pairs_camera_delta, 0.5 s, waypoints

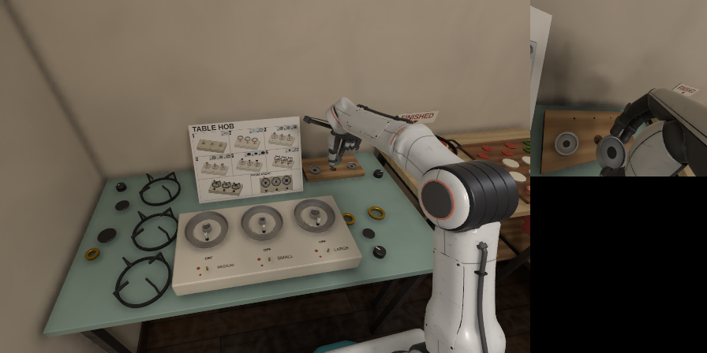R 277 -78 1023, 1 73 69, 50 -60 63, 52, tips 21 29 177, 34 102 178, 9 102 178, -14 61 79, -31 59 72. Base. Camera 762, 0 -74 -67

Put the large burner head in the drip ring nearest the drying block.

position x=-73 y=+108 z=-147 rotation rx=-0.5 ry=+21.3 rz=+18.8 grip=-15 thumb thumb_x=+1 thumb_y=+13 thumb_z=-2 index index_x=-1 index_y=-6 index_z=-1 middle middle_x=+0 middle_y=-5 middle_z=-1 ring ring_x=+0 ring_y=+0 ring_z=-1 little little_x=+1 little_y=+0 little_z=+1 | base forward=+0 left=+0 turn_left=+0.0
